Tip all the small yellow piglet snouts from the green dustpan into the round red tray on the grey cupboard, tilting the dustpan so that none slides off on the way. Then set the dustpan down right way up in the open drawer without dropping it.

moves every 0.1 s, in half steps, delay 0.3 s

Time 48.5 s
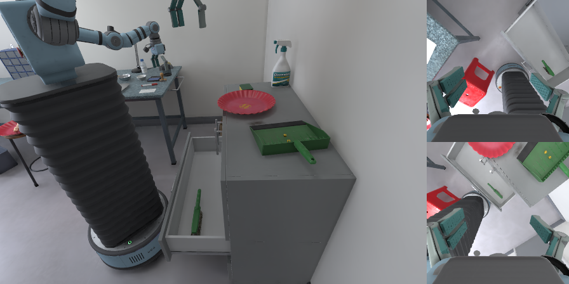C536 R482521440500600500567500426120e434454405 L413588582500600500567500425120e368538542

hold
R502498496
R512494486502502496500
R531490468505504489500
R551484445507508480500
R571482421510512473500
R586484400512516469500
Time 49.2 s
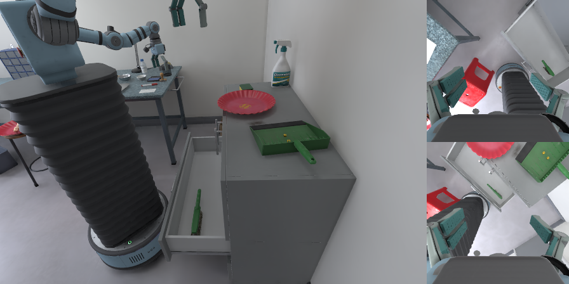C536 R483520438502600501566500425120e434454403 L413588582500600500567500425120e368538542

R596494380512522466500
R600508370513526463500
R600528370513532463500
R596550378512534466500
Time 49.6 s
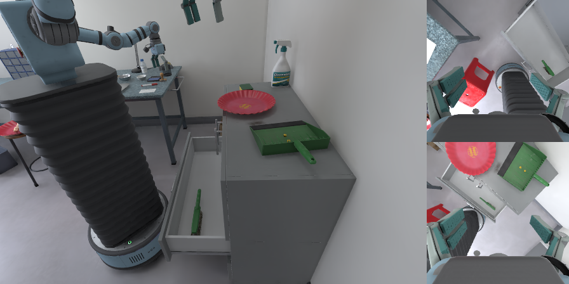C536 R498517421520598509559496419120e435462388 L413588582500600500567500425120e368538542

R593574393510536470500
R584592419508536477500
R575602450507534482500e531640505
R564604483505530486500e534636527
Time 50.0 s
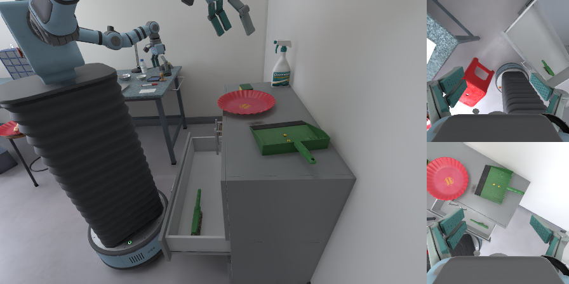C536 R518525395544589514539495408120e437484369 L413588582500600500567500425120e368538542

R557598513505526489500
R548588532501522492500
R538570542501516494500
R527552544500510497500
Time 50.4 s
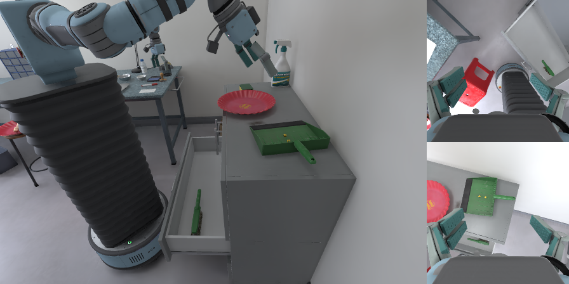C536 R533546386555583510519499402120e443513369 L413588582500600500567500425120e368538542

R517536537500506497500
R509520523
R504506509499502498500
hold
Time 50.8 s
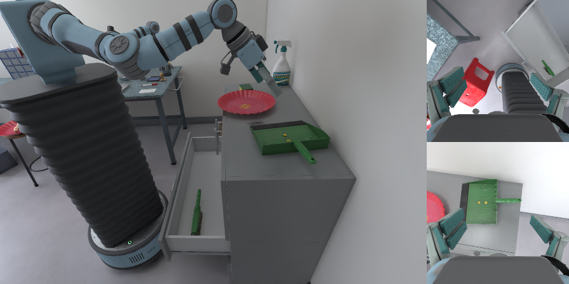C536 R540559395558582506510501400120e449528381 L413588582500600500567500425120e368538542

hold
hold
R498500501
R498508501e499508498 L500506500e500508500
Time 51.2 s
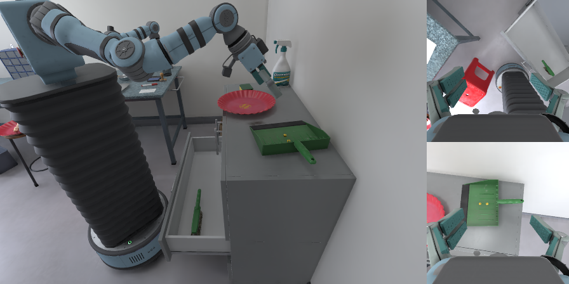C536 R541561396558581505508500400120e450531384 L413588582500600500567500425120e368538542

R500520500e499520498 L500520500e500522500
R499534498e500536500 L499536498e500538500
R500546500e499546498 L500546500e500546500
R500556500e499552498 L500556500e500550500
R500554500e499550498 L500554500e500548500
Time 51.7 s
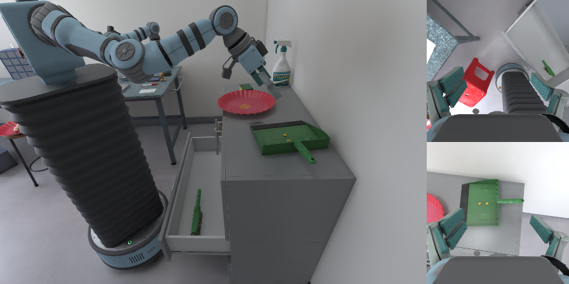C536 R541563397558581505508500400120e450533384 L413590582500600500567500425120e368539542

R500546500e499546498 L498546501e500546500
R498540501e499542498 L498540501e500542500
R498538501e500540500 L498538501e500540500
R500540500e500542500 L500540500e500540500
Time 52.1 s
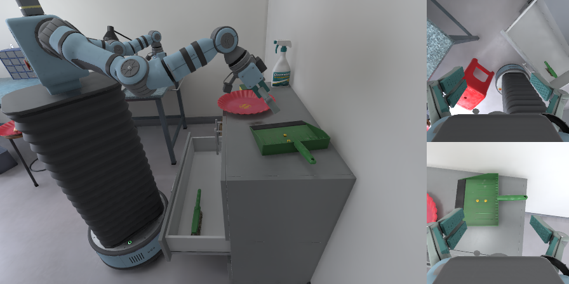C536 R541574396558581505508500400120e450543384 L413601582500600500567500425120e368549542

R500540500e500542500 L500540500e500542500
R500542500e499542498 L500542500e500542500
R500538500e499540498 L500540500e500540500
R499538498e500540500 L500538500e500540500
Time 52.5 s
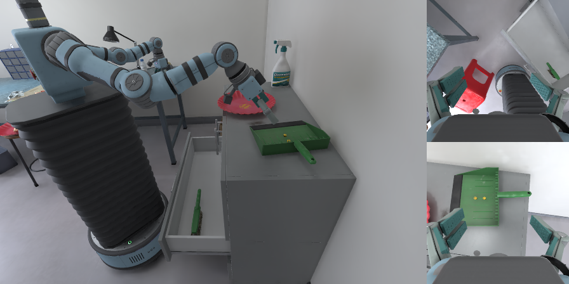C536 R541582396558581505508500400120e450551384 L413609582500600500567500425120e368558542

R499538498e500542500 L500538500e500542500
R498534501e500542500 L500534500e501542502
R498522501e503532500 L500522500e501532502
L500508500
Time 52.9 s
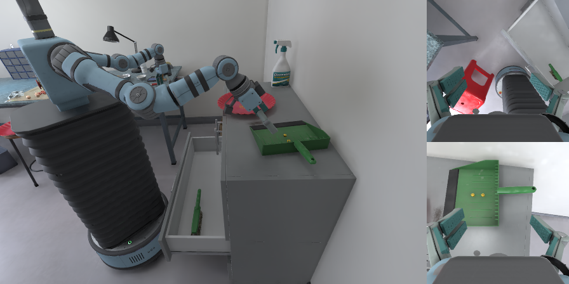C536 R541591396558581505508500400120e450560384 L413618582500600500567500425120e368566542

hold
R500498500
hold
hold
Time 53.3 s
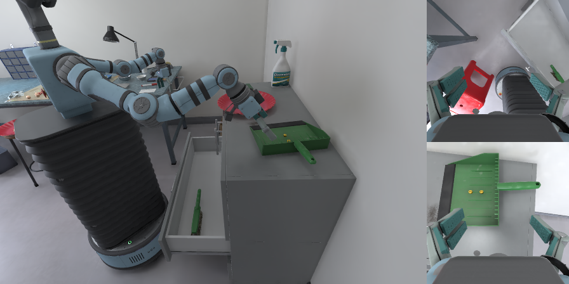C536 R541596397558581505508500400120e450566384 L413623582500600500567500425120e368573542

R503516500500500500460
R507534500500500500460
R516554501500500500460
R521566502499500498460
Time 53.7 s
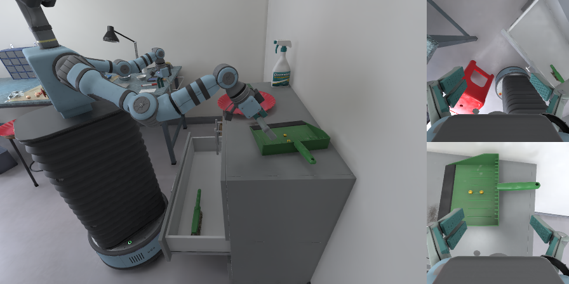C536 R541595396558581505508500400120e450566384 L413623582500600500567500425120e368573542

R527566503499502498460
R528560502500502500479
R524546502
R520532503499500498500
